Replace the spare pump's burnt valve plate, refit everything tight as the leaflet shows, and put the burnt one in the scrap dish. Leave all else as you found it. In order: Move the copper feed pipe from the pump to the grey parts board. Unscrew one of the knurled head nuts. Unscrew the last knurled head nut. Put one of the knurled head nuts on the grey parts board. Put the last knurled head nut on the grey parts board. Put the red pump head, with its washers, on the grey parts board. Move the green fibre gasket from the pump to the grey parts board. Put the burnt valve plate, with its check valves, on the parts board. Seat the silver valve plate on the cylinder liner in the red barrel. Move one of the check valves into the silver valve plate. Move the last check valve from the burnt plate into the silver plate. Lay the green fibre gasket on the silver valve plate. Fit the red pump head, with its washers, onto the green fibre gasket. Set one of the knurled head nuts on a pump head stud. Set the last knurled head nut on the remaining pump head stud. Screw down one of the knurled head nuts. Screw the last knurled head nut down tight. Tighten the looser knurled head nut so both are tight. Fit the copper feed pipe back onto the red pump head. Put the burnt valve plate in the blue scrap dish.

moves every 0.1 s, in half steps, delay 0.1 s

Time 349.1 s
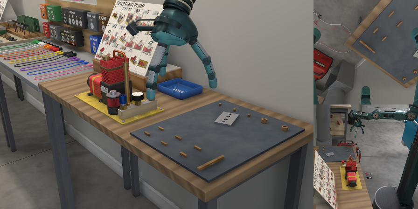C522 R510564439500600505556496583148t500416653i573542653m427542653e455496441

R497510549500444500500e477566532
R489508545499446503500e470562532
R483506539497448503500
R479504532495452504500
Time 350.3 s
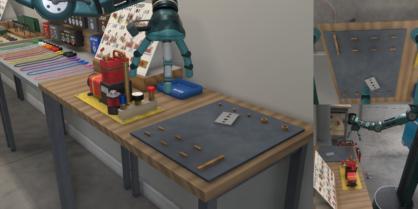C522 R503566454493600497485501599148t500416653i573542653m427542653e443519452

R490508528511468503500
R489506526511468503500
R489504524509468503500
R488504523507468502500
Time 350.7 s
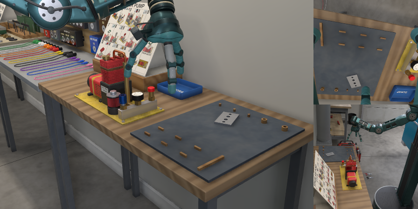C522 R500568460490599503462493592148t500416653i573542653m427542653e439524452

R488502521506466500500
R488502521506466500500
R487502519506468498500
R486500517506468498500
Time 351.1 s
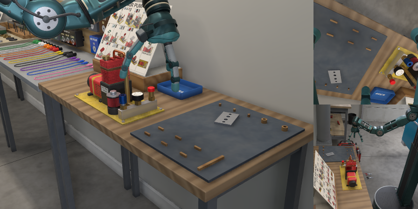C522 R498568465490599505440490579148t500416653i573542653m427542653e435529453

R486500515504466499500
R488498514503466497500
R488498514503466495500
R488498514501468496500
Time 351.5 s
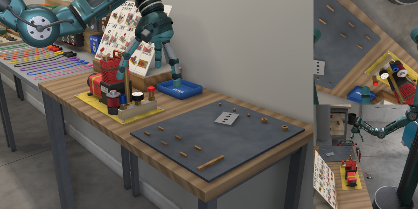C522 R495568468491599505421490561148t500416653i573542653m427542653e430534452

R487496512501468496500
R487496511500468494500
R488494510500468492500
R488494510498468492500
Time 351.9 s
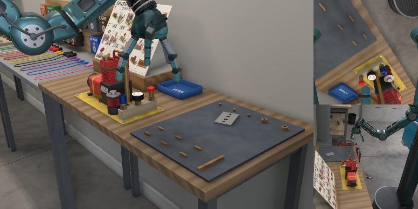C522 R492567471494600502408494540148t500416653i573542653m427542653e426538452

R488492510497468490500
R488492508497470490500
R493494504498482494500
hold
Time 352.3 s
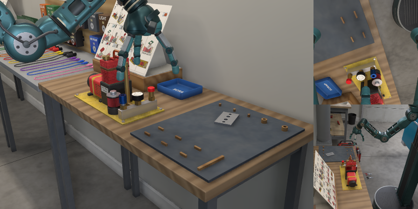C522 R490565472500600500402500520148t500416653i573542653m427542653e422541451

hold
hold
R500500500
R499500503502498499500 B500500499
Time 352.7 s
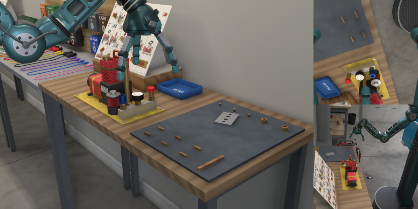C522 R491565472500600500402500520148t500416653i573542653m427542653e422541451

B500500497
R499500503 B500500495
R497500505 B500500494
R496500508499498503500 B500500492
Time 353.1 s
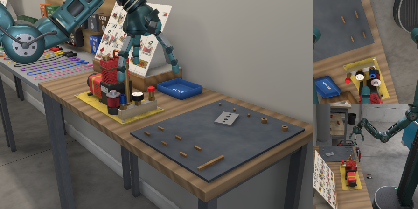C522 R491565472500600501402500521148t500416653i573542653m427542653e422541451

R495500510 B500500491
R496500514500498500500 B500500490
R493500517500496500500 B500500489
R491500519500496500500 B500500487
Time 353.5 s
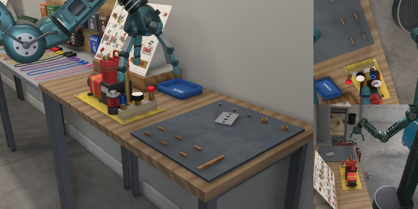C522 R491565471499600500402499521148t500416653i573542653m427542653e423541450

R491500519500496500500 B500500486
R490500522500494500500 B500500485
R489500526500494500500 B500500483
R488500529502494499500 B500500482
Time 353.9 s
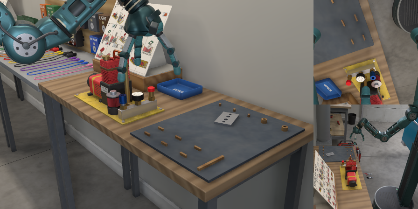C522 R492565469500600500402500522148t500416653i573542653m427542653e423541449

R487500531502494499500 B500500482
R486500534500492500500 B500500481
R486500534500492500500 B500500480
R486500536500492500500 B500500479
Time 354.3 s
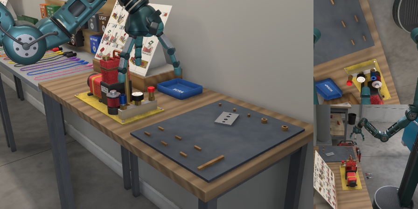C522 R492565469500600500403500522148t500416653i573542653m427542653e423541448

R484500536500492500500 B500500478
R483500539500492500500 B500500477
R483500541500492500500 B500500477
R482500541500492500500 B500500477
